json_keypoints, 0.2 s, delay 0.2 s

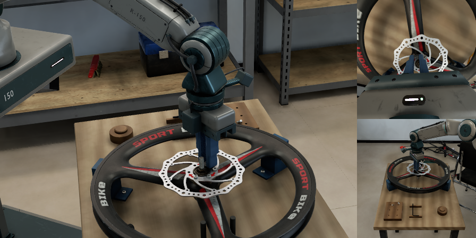R 721 -152 108, 0 1 -100, 89 -46 0, 13. Camera 1100 -1018 745, -39 77 -50, 90 43 -5
{"arm": {"points": [721.2, -152.6, 228.4, 706.9, -144.2, 108.4, 736.0, -159.5, 108.3]}}

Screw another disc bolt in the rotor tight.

{"arm": {"points": [721.9, -152.0, 228.2, 702.3, -159.6, 108.2, 741.0, -143.8, 108.2]}}
